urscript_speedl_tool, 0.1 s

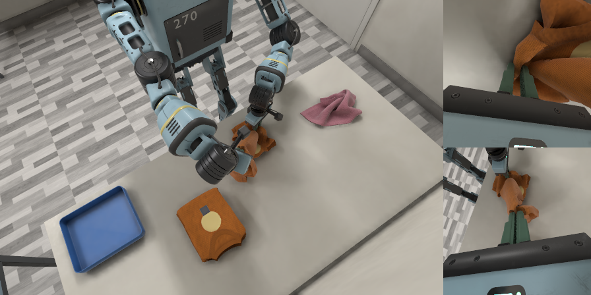R 3 715 321, 26 82 50, 89 0 -46, 2. L 85 983 563, -1 100 -1, -67 -2 -75, 13. Base. Camera 999, -6 90 43, 100 7 0

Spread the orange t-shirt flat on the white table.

speedl(in_tool([0.000, 0.000, 0.000, 0.00, 0.00, 0.00]), a=5) # right
rq_move(253) # right
speedl(in_tool([0.006, 0.007, -0.001, -0.04, -0.01, 0.01]), a=5) # left
rq_move(233) # left
set_base([0.000, 0.000, 0.00])
